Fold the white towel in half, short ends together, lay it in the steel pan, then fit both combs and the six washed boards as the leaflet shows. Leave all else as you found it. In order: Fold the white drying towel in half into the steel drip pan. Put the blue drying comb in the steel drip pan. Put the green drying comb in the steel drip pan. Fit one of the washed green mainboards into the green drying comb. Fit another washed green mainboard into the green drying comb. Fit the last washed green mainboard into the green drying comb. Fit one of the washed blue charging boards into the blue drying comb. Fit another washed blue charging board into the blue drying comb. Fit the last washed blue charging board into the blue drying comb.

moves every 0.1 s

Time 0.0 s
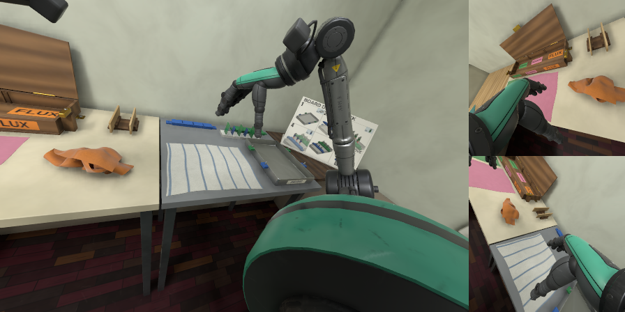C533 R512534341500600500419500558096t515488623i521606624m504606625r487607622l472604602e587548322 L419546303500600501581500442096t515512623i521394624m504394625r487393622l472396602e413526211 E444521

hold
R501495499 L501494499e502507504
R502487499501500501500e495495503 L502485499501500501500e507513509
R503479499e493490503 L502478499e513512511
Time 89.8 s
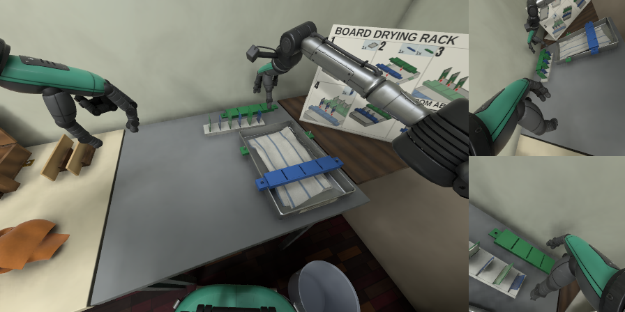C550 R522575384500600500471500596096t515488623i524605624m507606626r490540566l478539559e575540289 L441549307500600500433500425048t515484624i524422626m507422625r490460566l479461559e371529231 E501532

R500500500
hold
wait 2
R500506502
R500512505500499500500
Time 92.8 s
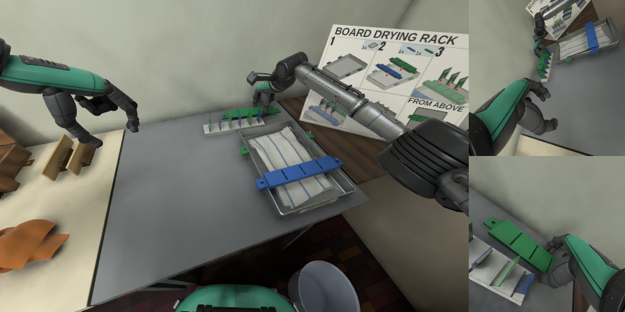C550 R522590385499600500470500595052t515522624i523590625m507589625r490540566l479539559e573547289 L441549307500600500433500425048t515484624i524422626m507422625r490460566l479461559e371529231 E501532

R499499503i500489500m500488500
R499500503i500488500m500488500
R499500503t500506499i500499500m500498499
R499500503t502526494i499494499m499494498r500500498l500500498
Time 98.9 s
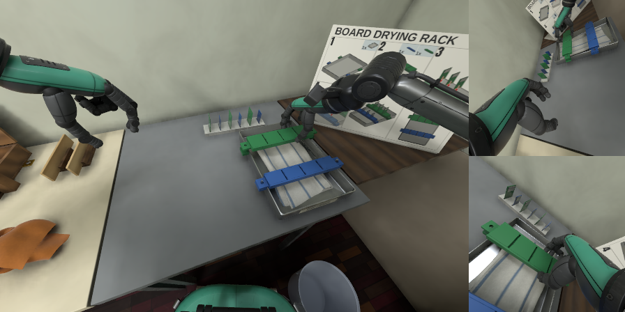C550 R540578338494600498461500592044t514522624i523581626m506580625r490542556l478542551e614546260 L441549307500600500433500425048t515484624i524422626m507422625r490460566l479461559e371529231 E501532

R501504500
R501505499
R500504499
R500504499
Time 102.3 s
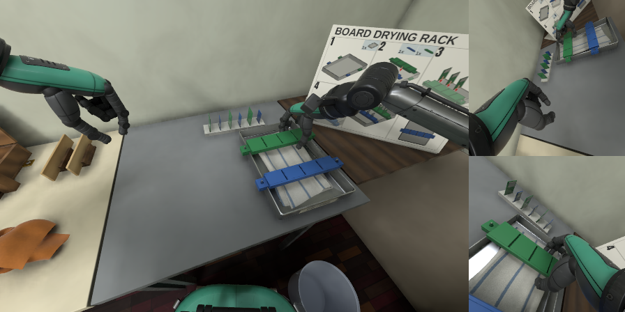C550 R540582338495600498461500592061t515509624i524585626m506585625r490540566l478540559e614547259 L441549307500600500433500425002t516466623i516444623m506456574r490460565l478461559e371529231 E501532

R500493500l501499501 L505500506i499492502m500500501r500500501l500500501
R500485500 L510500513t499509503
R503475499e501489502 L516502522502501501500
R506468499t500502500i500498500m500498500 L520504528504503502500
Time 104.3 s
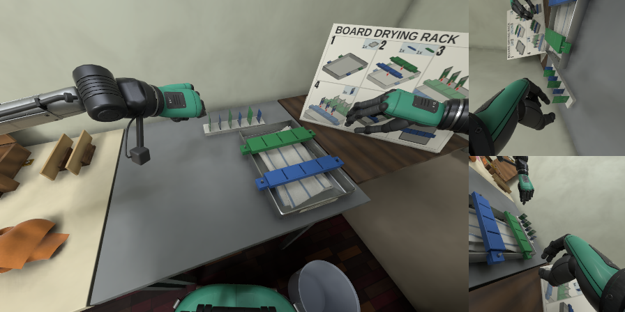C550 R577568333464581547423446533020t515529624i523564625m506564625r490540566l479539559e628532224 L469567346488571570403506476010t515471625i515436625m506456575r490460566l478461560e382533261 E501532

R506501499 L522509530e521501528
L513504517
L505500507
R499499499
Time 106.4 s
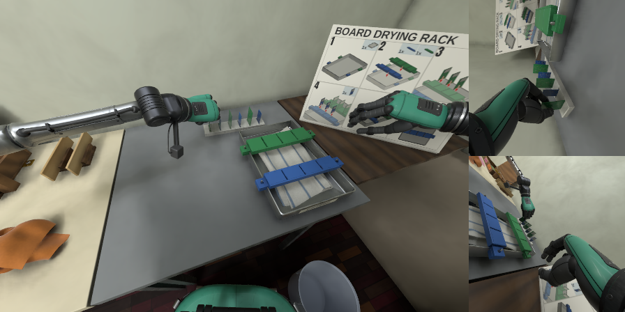C550 R579568333461579548422444529020t515529624i523564625m506564625r490540566l479539559e628533224 L475581361487570570403507475000t515460625i516445626m506456575r490460566l478461560e391539272 E501532

Lt502484494i503515494m500500497r500500498l501499498
Lt503476489i504522489r500500497
Lt503475488i504523488m500500497r500500497l501499497
Lt503475488i503524487m500500497r500500497
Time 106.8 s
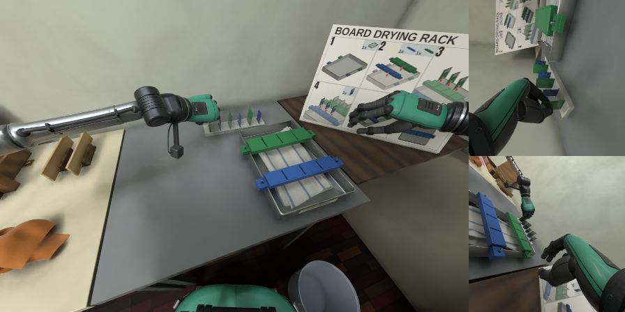C550 R579568333461579548422444529020t515529624i523564625m506564625r490540566l479539559e628533224 L475581360487570570403507475000t515458624i517447625m506456572r490460563l479460557e391539272 E501532

Li504524488m500500497r500500497l500500498
Lm500500497r500500497l500500498
Lm500500497r500500497l500500498
L500499500
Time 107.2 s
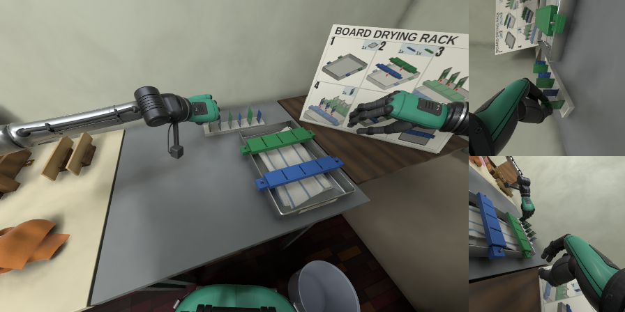C550 R579568333461579548422444529020t515529624i523564625m506564625r490540566l479539559e628533224 L475581360487570570403507475000t515457624i517447625m506456568r490460560l479460555e391539272 E501532

L500496500m500500497r500499497l500499498
L500490500
L500479499t504475489m500500497l500499498
L501469499
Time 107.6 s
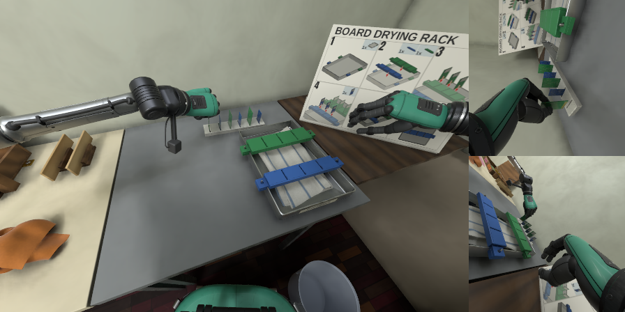C550 R579568333461579548422444529020t515529624i523564625m506564625r490540566l479539559e628533224 L475575360487570570403507475000t514457624i517447625m506456564r490459557l478459552e391537271 E501532

L505463497m500499498r499499499l500499498
L511464493e504483504
L525476484e509488509
L538491476499499499500t505476488r500499499e515496514
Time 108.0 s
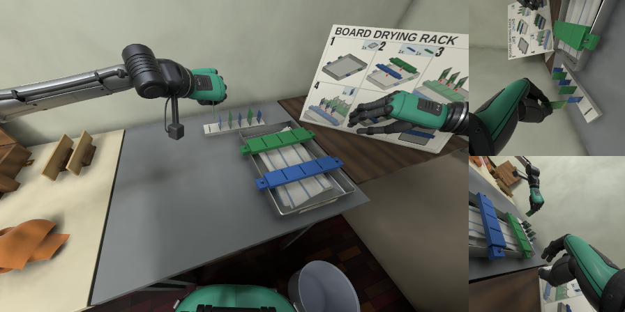C550 R579568333461579548422444529020t515529624i523564625m506564625r490540566l479539559e628532224 L483563356487571570403507475000t514457624i517447625m506455563r490458556l478458551e393531273 E501532

L544499472498498497500t505474487i505526486e519501517
L545498472497497496500
L545499472496497496500r500499500
L545499471495497495500
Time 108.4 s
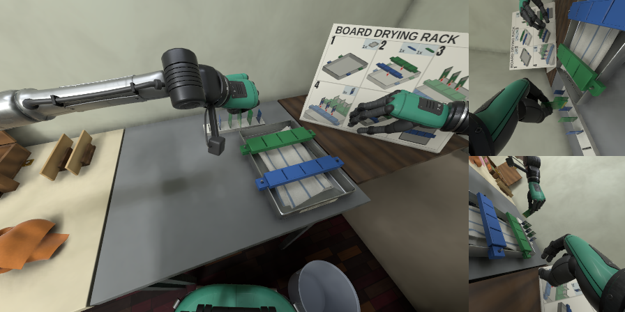C550 R579568333461579548422444529020t515529624i523564625m506564625r490540566l479539559e628532224 L503562343489575565405511471000t514457624i517447625m506455563r490457556l478458550e402531281 E501532

L544500472495496495500
L541502474496497495500e532501516
L529507481498498497500
L516511489
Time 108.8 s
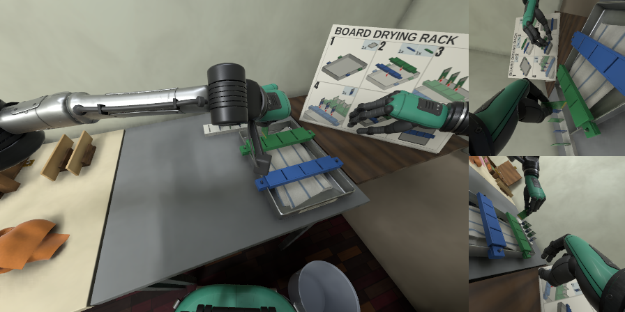C550 R579568333461579548422444529020t515529624i523564625m506564625r490540566l479539559e628533224 L518565334491579561407515466000t514457624i517447625m506455563r490457556l478458550e415533288 E501532

L507512495
L502508498
hold
L500501500
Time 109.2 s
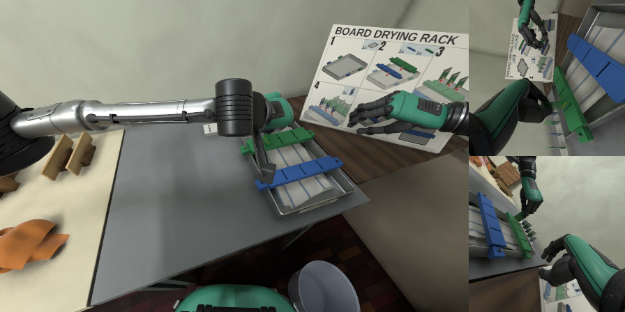C550 R579568333461579548422444529020t515529624i523564625m506564625r490540566l479539559e628533224 L519568333491579561407515466000t514457624i517447625m506455563r490457556l478458550e417535289 E501532

hold
hold
hold
L500500500499500500500t506474487
L500501501498499500500
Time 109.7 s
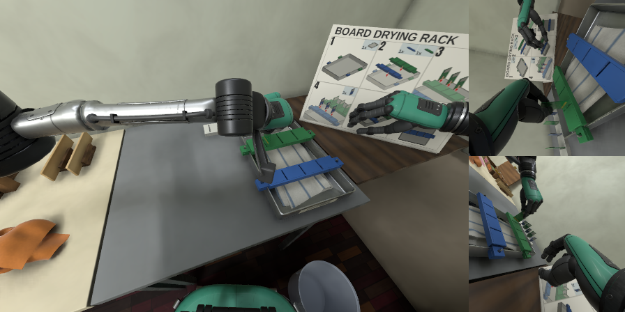C550 R579568333461579548422444529020t515529624i523564625m506564625r490540566l479539559e628533224 L519568333491579560407515466000t515457624i517447625m506455563r490457556l478458550e417535289 E501532

L499501503498498501500
L499502504498498501500
L499502503498498501500
L499502502498498502500
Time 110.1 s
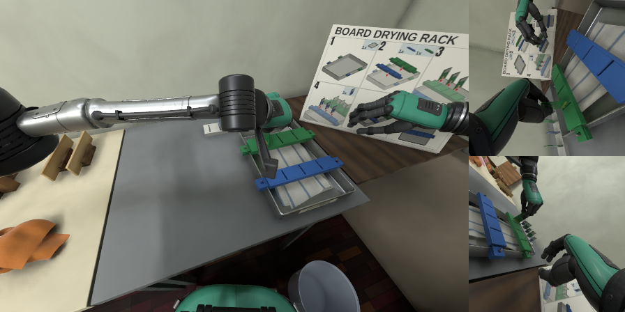C550 R579568333461579548422444529020t515529624i523564625m506564625r490540566l479539559e628533224 L519569335487581558408512463000t515457624i517447625m506455563r490457556l478458550e418535289 E501532

L500501502
L500502501
L500503501
L499502501
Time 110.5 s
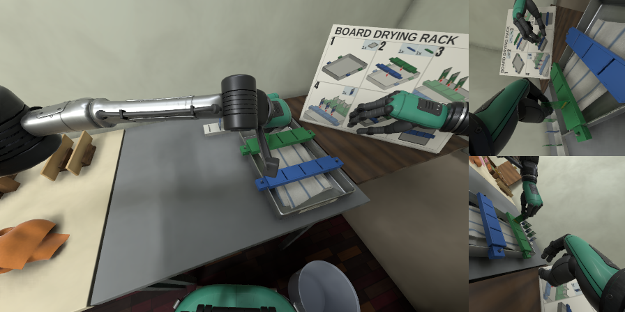C550 R579568333461579548422444529020t515529624i523564625m506564625r490540566l479539559e628533224 L519570335486581557408511462000t515457624i517447625m506455563r490457556l478458550e419535290 E501532

L499501502
L499501502
L500501501501500500500
L500501499503500501500
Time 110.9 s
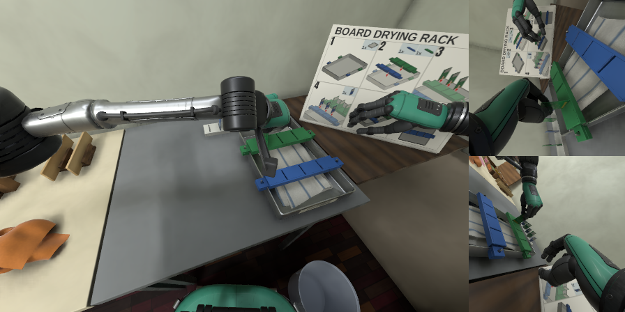C550 R579568333461579548422444529020t515529624i523564625m506564625r490540566l479539559e628533224 L519571336486580558408511462000t515457624i517447625m506455563r490457556l478458550e418535290 E501532

L501502497505500502500
L501504496506500502500
L501505496507500502500
L501505496506500502500
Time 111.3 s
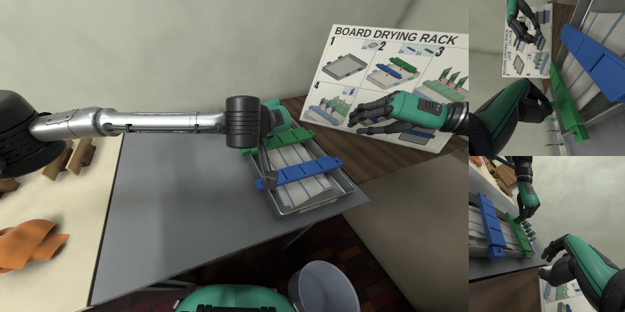C550 R579568333461579548422444529020t515529624i523564625m506564625r490540566l479539559e628533224 L519572335484574565408512463000t515457624i517447625m506455563r490457556l478458550e419537290 E501532

L501503497504500501500
hold
L500501499t507473487
hold
hold
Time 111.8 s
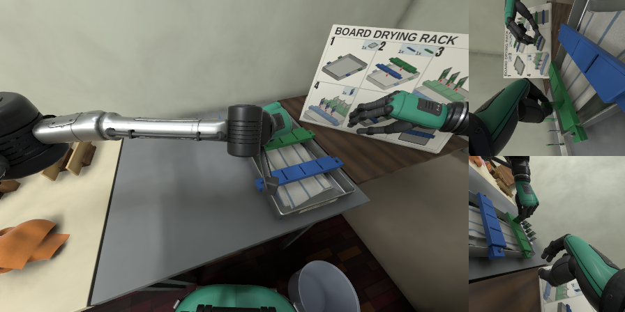C550 R579568333461579548422444529020t515529624i523564625m506564625r490540566l479539559e628533224 L519573334483573567408512463000t515457624i517447625m506455563r490457556l478458550e420537290 E501532

Lt505482492i503517492
Lt501496499i501504499
L500501500t500501500i499499500
Lt499502500i498499500
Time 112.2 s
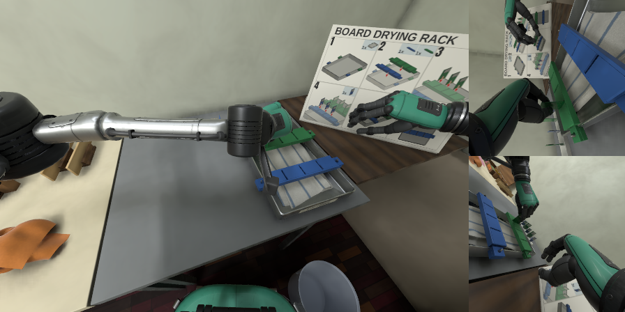C550 R579568333461579548422444529020t515529624i523564625m506564625r490540566l479539559e628533224 L519573334483573567408512463000t514459624i517445626m506455563r490457556l478458550e420537290 E501532

Lt500502500i499499500
Lt500502500i499498500
Lt501507500i499494499m500500502r500501502l500501501
Lm500503504r500500504l501502505
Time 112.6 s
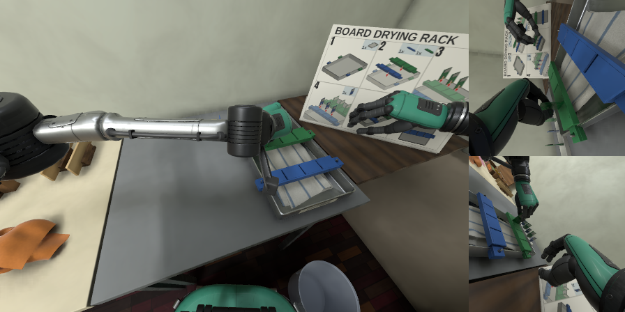C550 R579568333461579548422444529020t515529624i523564625m506564625r490540566l479539559e628533224 L519573334483573566408512463000t515463624i516442625m506455564r490457557l478459551e420537290 E501532

Li500497500m500500505r500501505l500501504
Lm500502505r500503505l500500504
L500498499t500505500i499496500m500500507r500503504l500501504
L500495498i499496500r500502503
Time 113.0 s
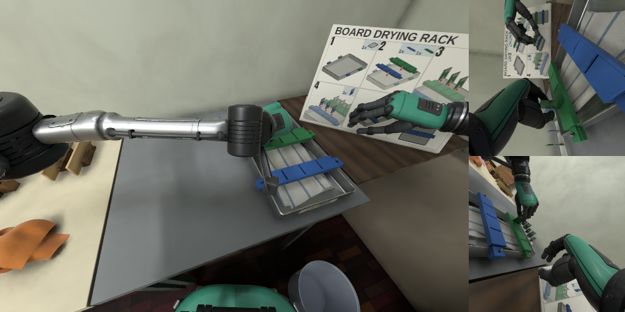C550 R579568333461579548422444529020t515529624i523564625m506564625r490540566l479539559e628533224 L519573334483573566408512463006t515469624i516438625m506457572r490460563l478460557e420537290 E501532

L501490496r500500502l501501503
L502483493m500499502r500500502e502488501
L499477496
L492475509501500501500m500500501r500499501
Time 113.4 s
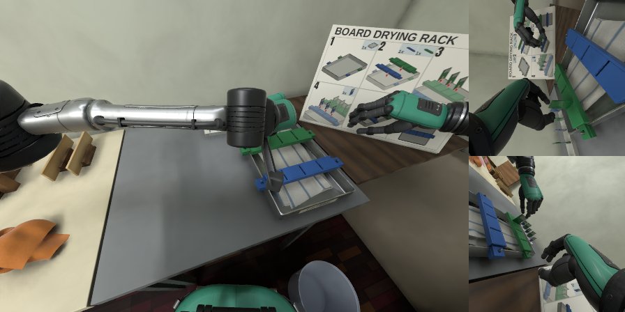C550 R579568333461579548422444529020t515529624i523564625m506564625r490540566l479539559e628533224 L519565333483572567408512464010t515471624i515436625m506456574r490460565l479461559e420533290 E501532

L483478524501501501500
L473487534500505502500
L467496536500508503500
L465504536501508504500
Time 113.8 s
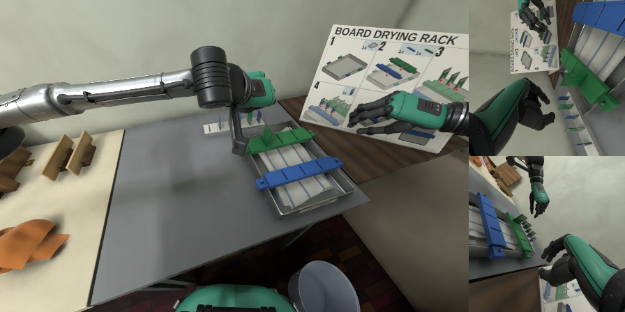C550 R579568333461579548422444529020t515529624i523564625m506564625r490540566l479539559e628533224 L507561347485571569405508471010t515471624i515436625m506457574r490460566l479461559e411531286 E501532

L466512534501507503500e478501488
L470522530
L475527525
L484522516
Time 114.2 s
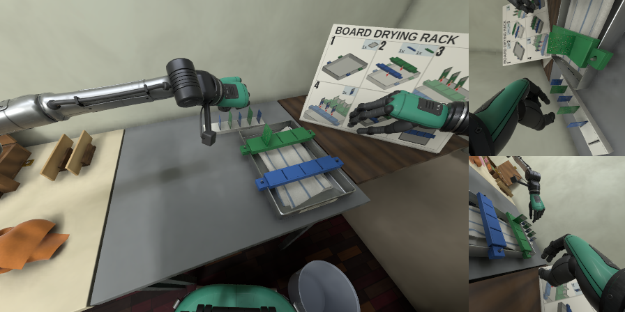C550 R579568333461579548422444529020t515529624i523564625m506564625r490540566l479539559e628533224 L495570359487571570403507475010t515471624i515436625m506457574r490460566l479461559e403533282 E501532

L492512508
L497504503
hold
L500500500
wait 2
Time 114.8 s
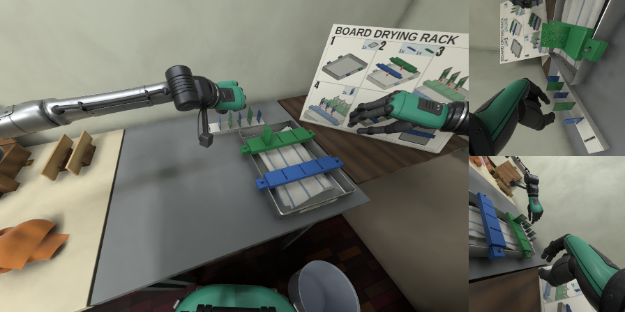C550 R579568333461579548422444529020t515529624i523564625m506564625r490540566l479539559e628533224 L494572361487571570403507475010t515471624i515436625m506457574r490460566l479461559e403535281 E501532

L500504501
L499509504
L499515506
L499517507t500498500i500502500
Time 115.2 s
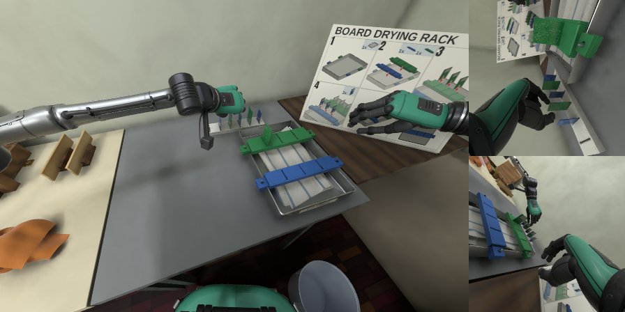C550 R579568333461579548422444529020t515529624i523564625m506564625r490540566l479539559e628533224 L494577363487571570403507475010t515471624i515436625m506457574r490460566l479461559e403537282 E501532

L499515507t500495500i500505500
L499511505
L500506502t500496500i500505500
L500502500t500496500i501505500
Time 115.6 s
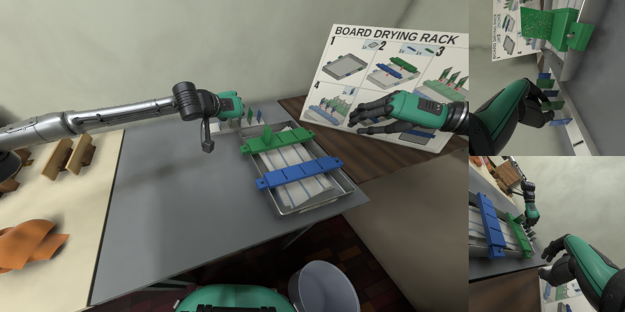C550 R579568333461579548422444529020t515529624i523564625m506564625r490540566l479539559e628533224 L493581364487571570403507475002t515466624i516441626m506457574r490460566l479461559e404539282 E501532

Lt500496500i501505500
Lt500496500i501505500
Lt500496500i500505500
Lt500496500i500504500
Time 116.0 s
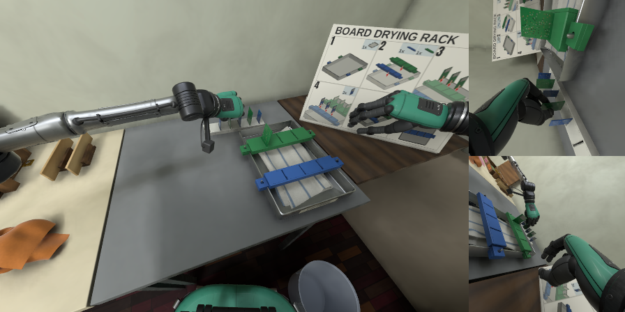C550 R579568333461579548422444529020t515529624i523564625m506564625r490540566l479539559e628533224 L493581364487571570403507475000t515462625i516446626m506457574r490460566l479461559e404539282 E501532

Lt500499500
Lt501490496i502512495m500500498r500500499l500500499
Lt502479491i504522490m500500497r500500497l500500497
Lt504472487i506526486m500500497
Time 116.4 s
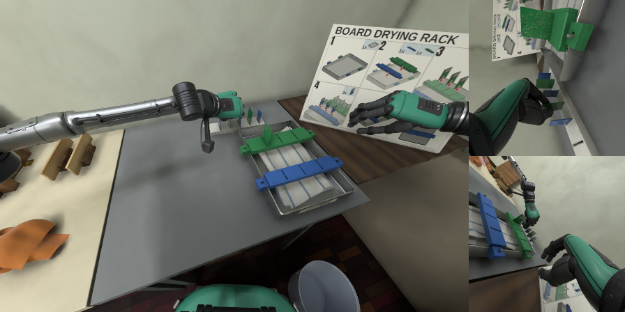C550 R579568333461579548422444529020t515529624i523564625m506564625r490540566l479539559e628533224 L493581364487571570403507475000t515460624i517449625m506457572r490460564l479461557e404539282 E501532

Lt504473487m500500497r500500497l501499497
Lm500500497r500500497l501499498
Li505525487m500500497l501499498
L500496500m500500497r500500497l500500498
L500491500
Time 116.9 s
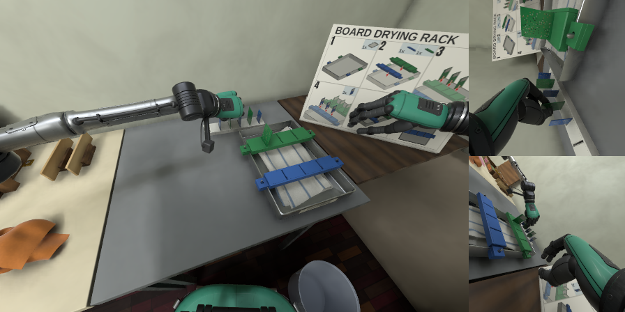C550 R579568333461579548422444529020t515529624i523564625m506564625r490540566l479539559e628533224 L493581364487571570403507475000t515459624i517449625m506456568r490460560l479460554e404539282 E501532

L500482499i505526486m500500497r500499497l500500498e499489500
L501472499e499484500
L502461498m500500497l500499498e500481501
L506456496m500499498r499499498e503480502
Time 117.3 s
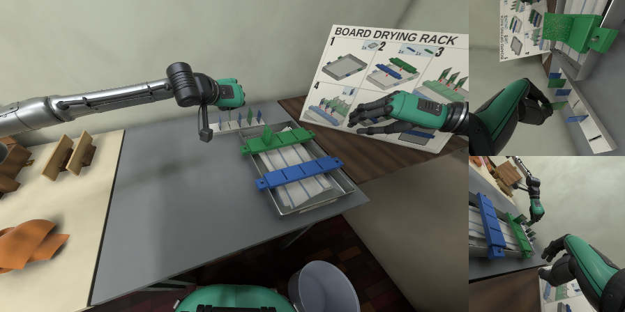C550 R579568333461579548422444529020t515529624i523564625m506564625r490540566l479539559e628533224 L494569364487570570403507476000t515459624i517449625m506456565r490459557l479459552e404533282 E501532

L516459489e508481504
L527465482e514483507
L534476477499498498500e519488510
L537485475497497497500
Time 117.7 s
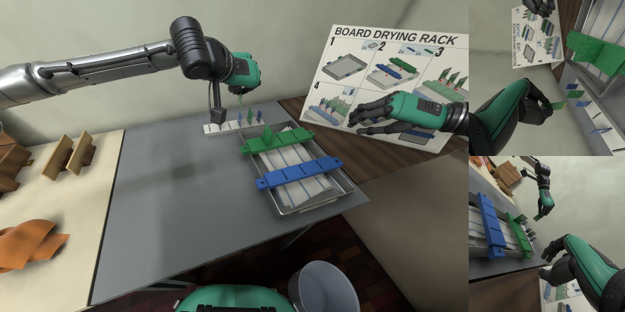C550 R579568333461579548422444529020t515529624i523564625m506564625r490540566l479539559e628533224 L504554357488571569404508475000t515459624i517449625m506455564r490458556l478459551e409526285 E501532

L539492473496497496500
L541496472496497495500
L540501472495496494500
L537505474495496494500e529502509
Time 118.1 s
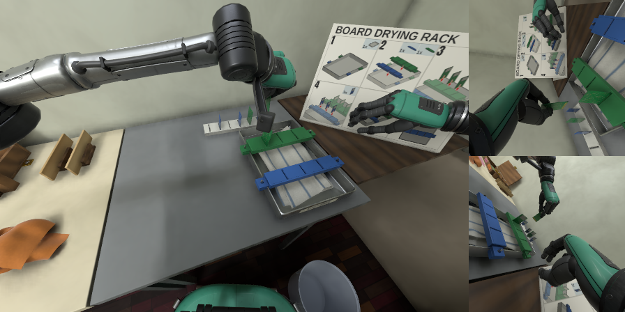C550 R579568333461579548422444529020t515529624i523564625m506564625r490540566l479539559e628532224 L521553345490577564406513469000t515459624i517449625m506455564r490458556l478459551e421525290 E501532

L528515481497498496500e520505506
L517527488e512511504
L508532494
L503529497
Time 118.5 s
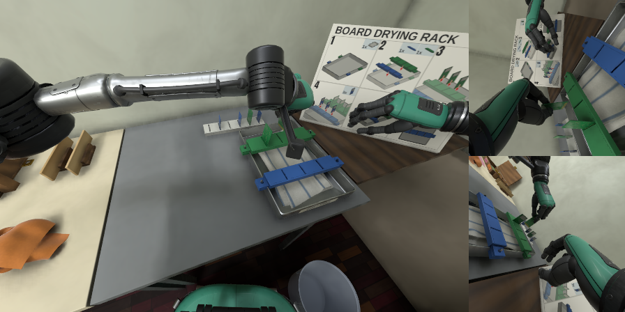C550 R579568333461579548422444529020t515529624i523564625m506564625r490540566l479539559e628532224 L530563339491579561407515467000t515459624i517449625m506455564r490458556l478459551e427530292 E501532

L501519498
L501509499
hold
Lt505474488m500499499r500499500l500499500
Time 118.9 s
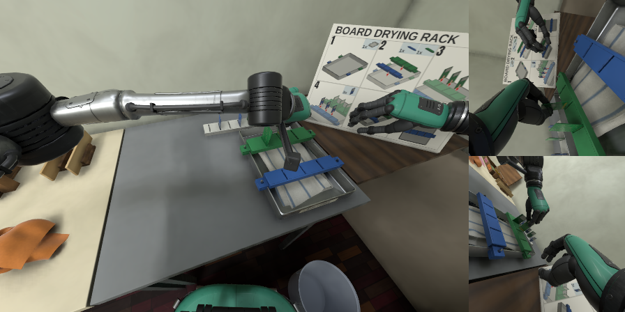C550 R579568333461579548422444529020t515529624i523564625m506564625r490540566l479539559e628532224 L531568339491579561407515467000t515459624i517449625m506455564r490458556l478459551e428533292 E501532

L499500500
hold
hold
hold
L500500500499499500500
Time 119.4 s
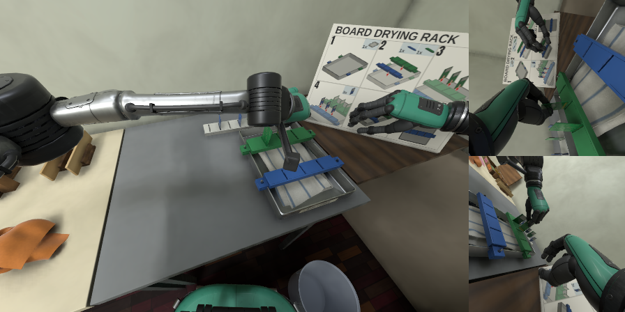C550 R579568333461579548422444529020t515529624i523564625m506564625r490540566l479539559e628532224 L531568339491579561407515467000t515459624i517449625m506454563r490457556l478458551e428533292 E501532

L501500499498498502500
L502500499497497504500
L502500499497497504500
L502501499498498503500
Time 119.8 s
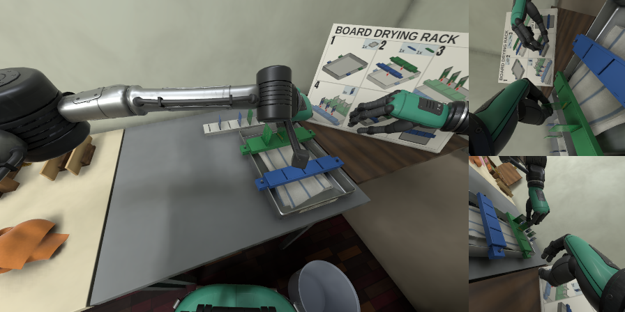C550 R579568333461579548422444529020t515529624i523564625m506564625r490540566l479539559e628532224 L531569339485581557408510463000t515459624i517449625m506454563r490457556l478458551e431531293 E501532

L500502500
L500502500
L499502501
L499502502
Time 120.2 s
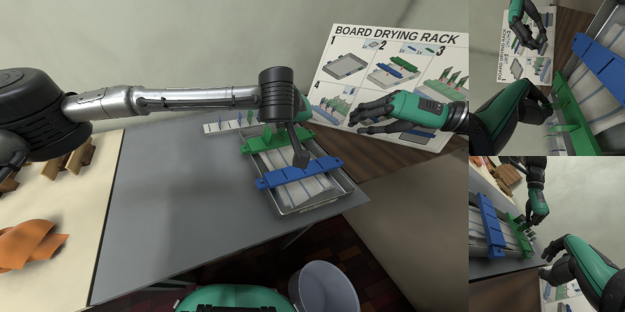C550 R579568333461579548422444529020t515529624i523564625m506564625r490540566l479539559e628532224 L531570339484581557408509462000t515459624i517449625m506454563r490457556l478458551e432532293 E501532

L499501502t506474488i505525487
L500501501501500500500
L500501499503500501500
L501503497505500502500
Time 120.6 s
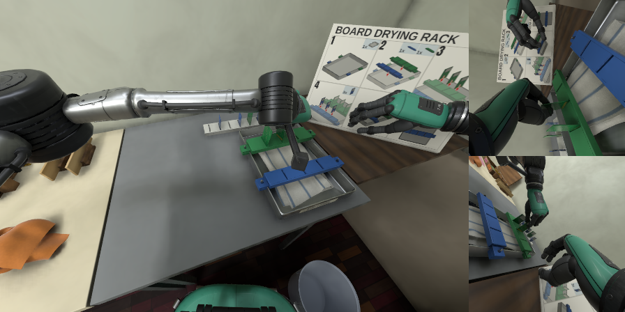C550 R579568333461579548422444529020t515529624i523564625m506564625r490540566l479539559e628532224 L531570339483579559408509462000t515459624i517449625m506454563r490457556l478458551e432532293 E501532

L501504496507500502500
L501505496507500502500
L501504496506500502500
L501503497504500501500e503498500
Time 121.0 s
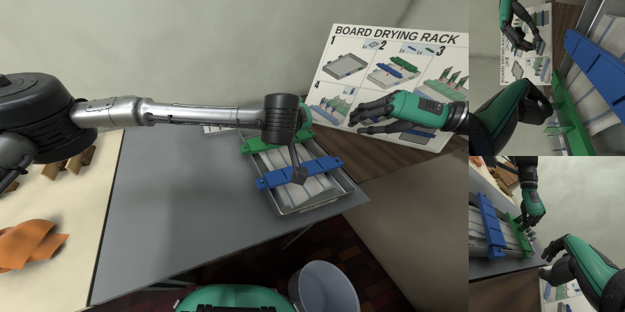C550 R579568333461579548422444529020t515529624i523564625m506564625r490540566l479539559e628532224 L531572338481572566407510463000t515459624i517449625m506454563r490457556l478458551e433533293 E501532

hold
L500501499501500500500
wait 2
Lt504482493i503517493
Lt501496499i501504499
